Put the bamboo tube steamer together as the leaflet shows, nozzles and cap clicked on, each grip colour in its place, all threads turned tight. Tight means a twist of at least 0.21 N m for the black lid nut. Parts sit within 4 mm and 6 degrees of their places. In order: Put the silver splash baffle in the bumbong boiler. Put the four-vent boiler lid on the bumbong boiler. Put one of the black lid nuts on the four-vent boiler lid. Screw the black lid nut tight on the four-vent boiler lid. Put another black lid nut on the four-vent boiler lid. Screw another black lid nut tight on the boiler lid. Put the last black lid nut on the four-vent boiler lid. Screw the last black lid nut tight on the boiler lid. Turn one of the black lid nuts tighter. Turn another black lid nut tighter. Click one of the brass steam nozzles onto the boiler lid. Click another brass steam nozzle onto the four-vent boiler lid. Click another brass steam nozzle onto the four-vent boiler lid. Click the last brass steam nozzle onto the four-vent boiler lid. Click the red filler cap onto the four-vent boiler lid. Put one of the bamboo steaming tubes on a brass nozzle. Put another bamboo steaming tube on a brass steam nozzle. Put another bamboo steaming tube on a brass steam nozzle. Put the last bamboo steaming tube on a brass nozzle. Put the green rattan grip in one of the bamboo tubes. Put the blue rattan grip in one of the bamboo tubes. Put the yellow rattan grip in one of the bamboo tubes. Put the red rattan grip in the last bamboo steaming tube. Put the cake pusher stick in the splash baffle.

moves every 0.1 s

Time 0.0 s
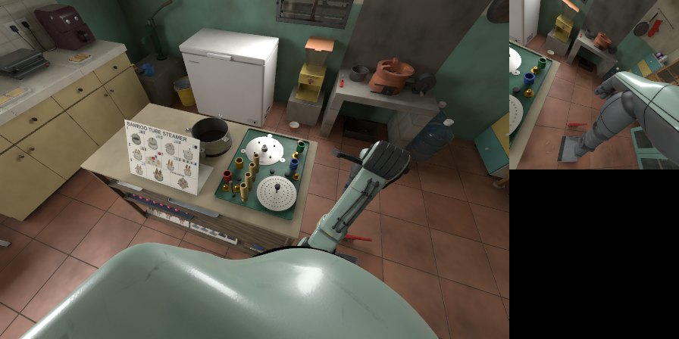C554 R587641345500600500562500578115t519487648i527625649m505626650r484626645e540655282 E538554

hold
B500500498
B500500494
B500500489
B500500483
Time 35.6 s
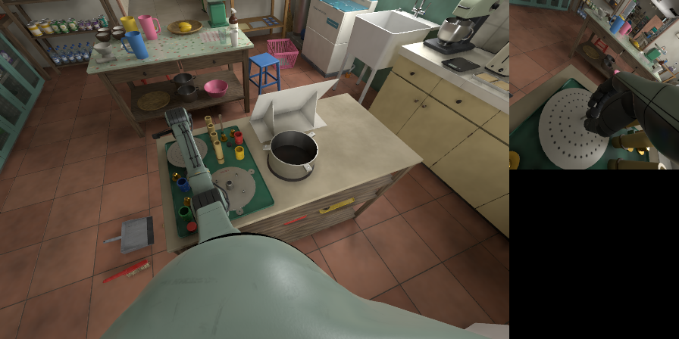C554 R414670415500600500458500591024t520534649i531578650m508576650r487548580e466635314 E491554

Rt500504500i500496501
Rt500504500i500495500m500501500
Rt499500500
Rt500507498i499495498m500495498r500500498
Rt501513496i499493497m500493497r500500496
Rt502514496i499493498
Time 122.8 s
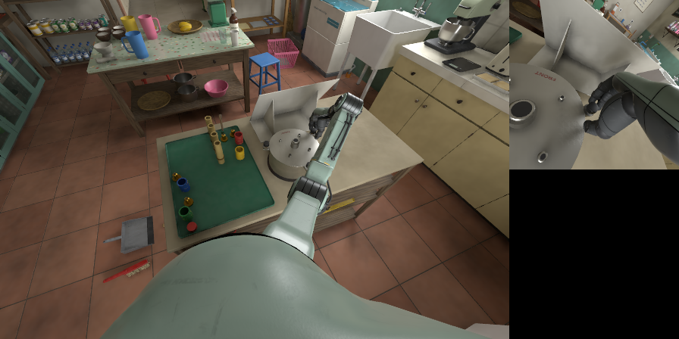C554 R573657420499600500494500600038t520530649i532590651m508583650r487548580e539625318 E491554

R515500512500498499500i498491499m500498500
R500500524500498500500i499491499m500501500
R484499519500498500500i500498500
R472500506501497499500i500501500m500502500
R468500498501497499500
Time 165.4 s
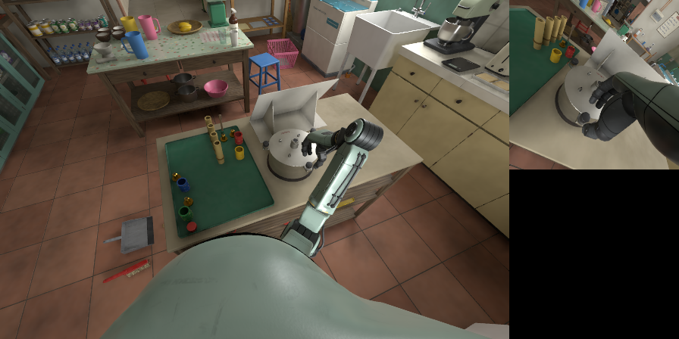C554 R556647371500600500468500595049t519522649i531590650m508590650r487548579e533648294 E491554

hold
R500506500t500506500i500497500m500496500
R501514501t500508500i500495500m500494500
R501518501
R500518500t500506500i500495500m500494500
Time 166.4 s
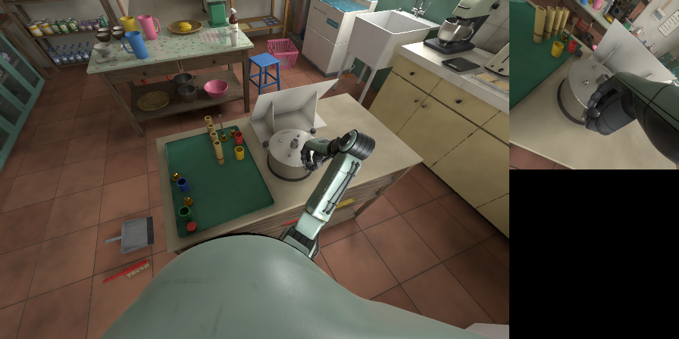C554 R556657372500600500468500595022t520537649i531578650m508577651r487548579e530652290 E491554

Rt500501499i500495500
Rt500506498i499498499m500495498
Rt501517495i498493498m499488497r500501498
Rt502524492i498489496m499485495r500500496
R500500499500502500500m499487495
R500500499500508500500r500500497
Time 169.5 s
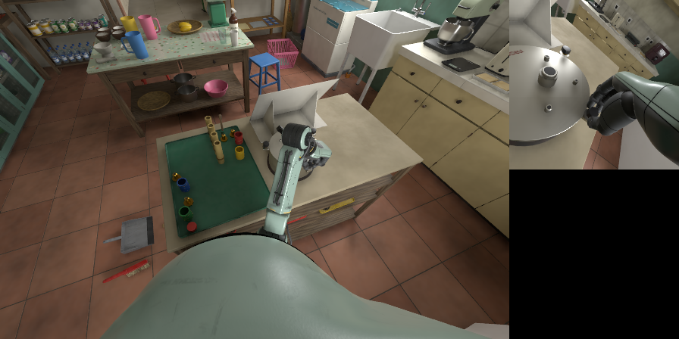C554 R556657372500600501591500542016t515540648i532575649m508575650r487552568e512656291 E491554

R501499499499511500500
Rt514531488i496484495m499484493
hold
R501500499t516531487
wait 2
R500500500500500500500
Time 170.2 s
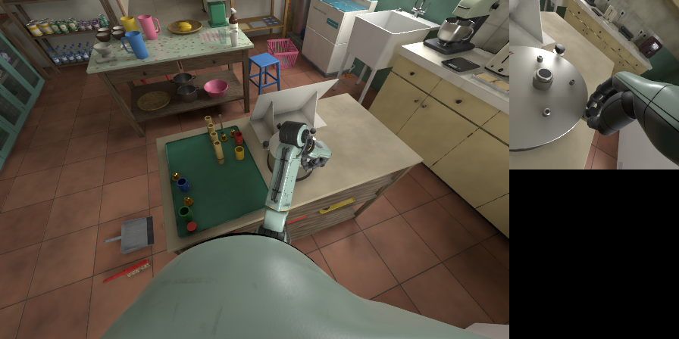C554 R556657372501600500593499537015t515540648i532575650m507573649r487552568e511655293 E491554

hold
Rt517532487i496483494m500486494
hold
R500500500500502500500t511520494i497490497m500492497
R501500500499506500500t502503499i499498499m500498499
R501500500499509500500t500499500i500501500m500501500
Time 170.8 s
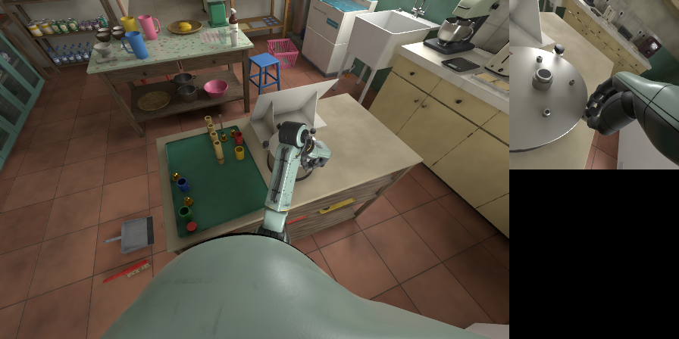C554 R556657372501600500594499534016t515539648i532575650m507574650r487552568e511655294 E491554

R500500500499508500500
R500500500500507500500t501500500i500501500m500502500
R500500500500506501500t501500500
R499500501500504500500t501497500i500504500m500504500
R500500501500502500500t503491500i499508500m500508500r500498505
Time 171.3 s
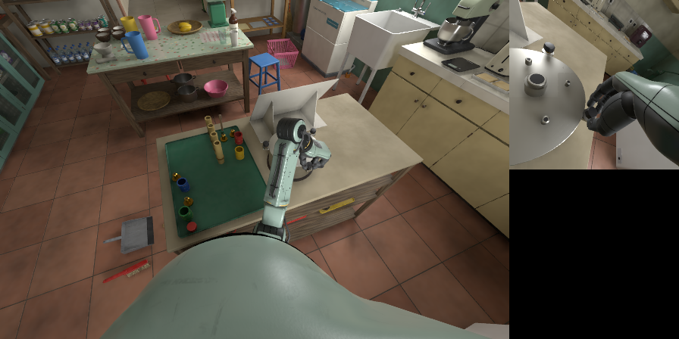C554 R556657372501600500597500522022t514537648i532578650m507576649r487552568e510654296 E491554

Rt505491500i499507500m501506500r500499506
Rt504495500i499503500r500499506
Ri499498500r500499506
Rr500498505
Rr500498504
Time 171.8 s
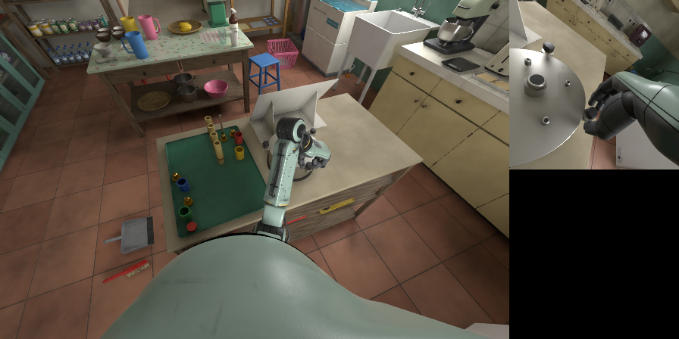C554 R556657372500600500598500522034t519529648i531583650m508582649r487549577e510654296 E491554

R499496500t500498500i500502500m500503500
R499488500r500500501
R493482504500497500500r500500501
R477484512500491500500
R463488519500487500500
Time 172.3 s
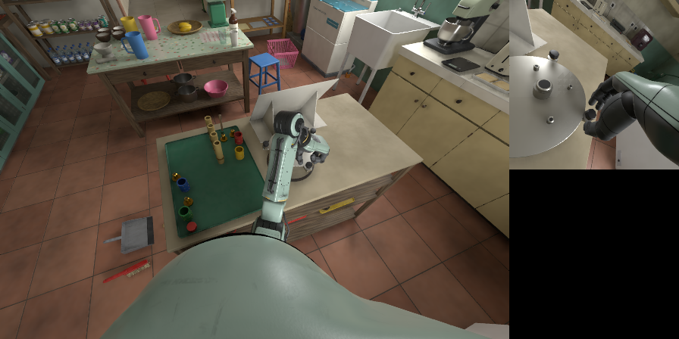C554 R551651374500600500596500528039t519527648i531585650m508585649r487548580e509652300 E491554

R456494523499485500500
R455498524500484500500
R455499524500483500500
R455499525500483501500
R456499526500484501500
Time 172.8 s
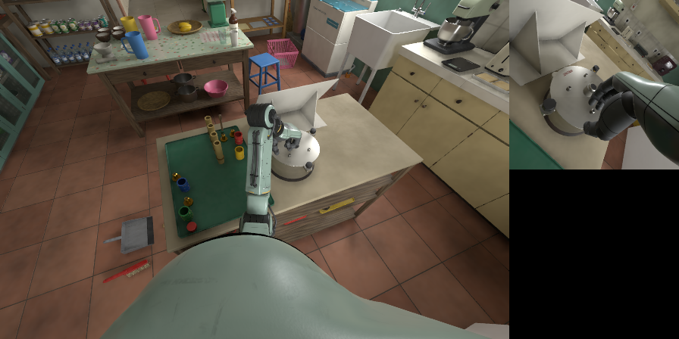C554 R526649387501600499583500556039t519527648i531585650m508585649r487548580e500650304 E491554

R457499528501484501500
R458499530501483501500
R459499532501483501500
R461498534501484501500
R464499536501484501500
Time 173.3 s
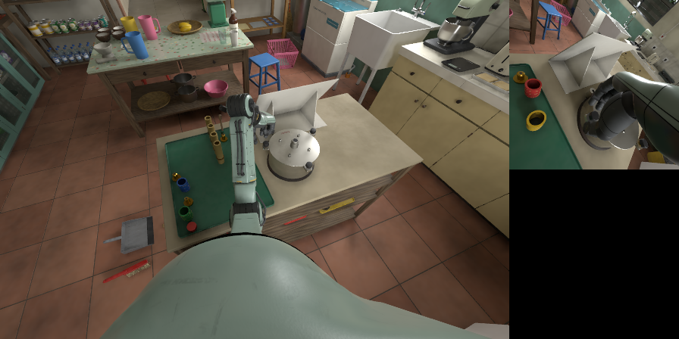C554 R503648404501600499562500579039t519527648i531585650m508585649r487548580e493644311 E491554

R465499538501483500500
R467498540501483500500
R469498541501484501500
R471499542501484501500
R472500543501484501500
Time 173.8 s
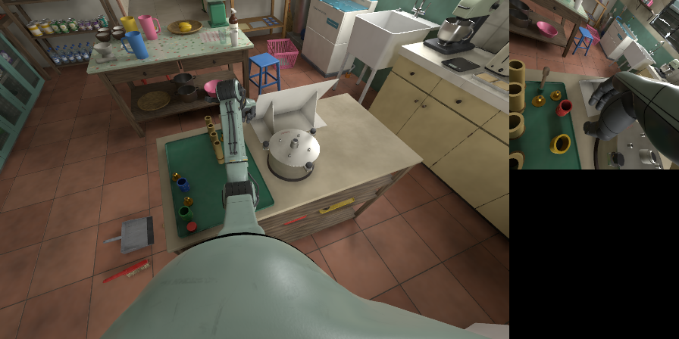C554 R485648426501600498534501594039t519527648i531585650m508585649r487548580e488632323 E491554

R474503542502484501500
R477507538502486501500
R479511534502487501500
R483520529502489501500
R487532523502492501500
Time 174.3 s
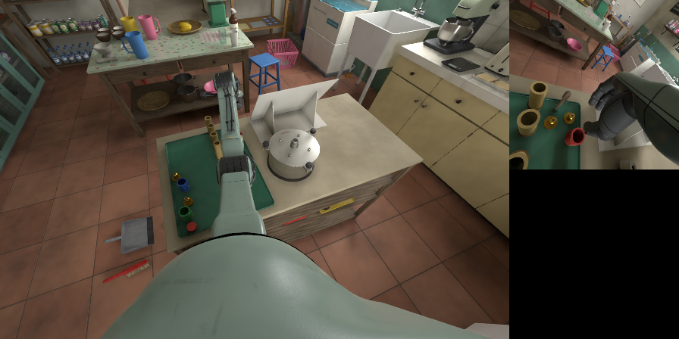C554 R472654446501600498508502600039t519527648i531585650m508585649r487548580e485616334 E491554

R492540514502496501500
R498543506
R501538501
R502528500
R502516500
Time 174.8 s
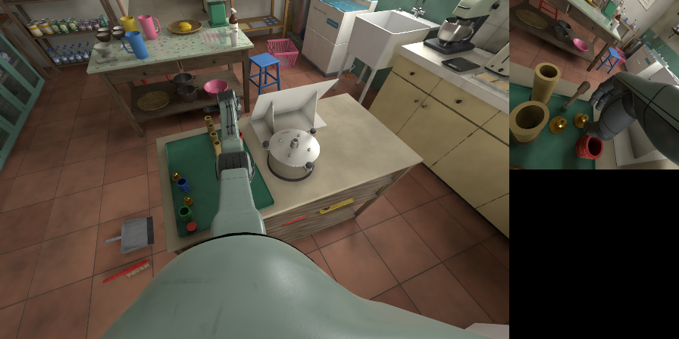C554 R470673450501600499504501600039t519527648i531585650m508585649r487548580e485615335 E491554

R502507500
hold
R501500500500500500500
hold
hold
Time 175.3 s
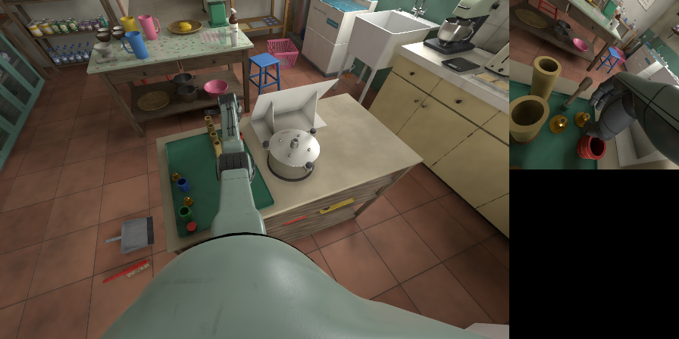C554 R470675450501600500504500600039t519527648i531585650m508585649r487548580e485615335 E491554

R500501499
R500505499t501503500i500496500m500497500
R499511499t501504500i500495500m500496500
R499515499i500495500m500496500
R500518499t500503500i500495500m500496500
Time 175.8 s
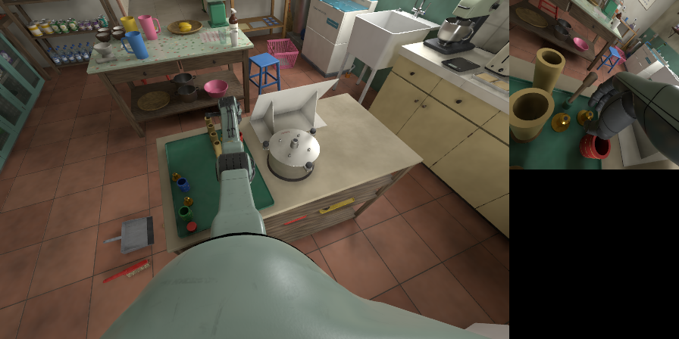C554 R470679450500600500504500600031t520530648i531580650m508581649r487548580e485616334 E491554

R500515500t500503500i500495500m501496500
R500510500i500495500m501496500
R500505500t500503500i500495500m500496500
R500503500t500503500i500495500m500496500
Ri500495500m500496500
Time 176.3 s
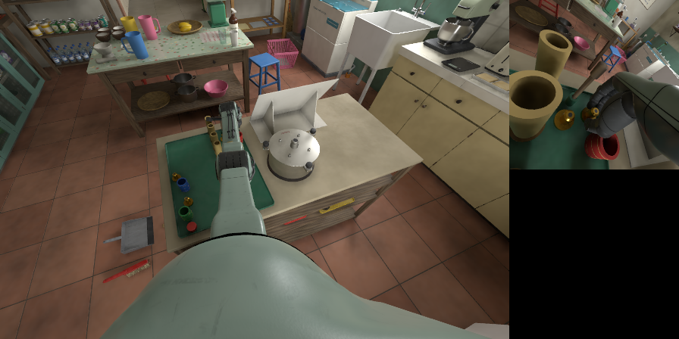C554 R470684450500600500504500600021t520534648i531573650m508575649r487548580e485614335 E491554

Rt500503501i500499500m500496501
Rt500503501i500501500m500496501
Rt500504500m500495500
Rt499506500m500494500
Rt500505498i499497499m500497498
Rt500511497i499494498m499495497r500500497
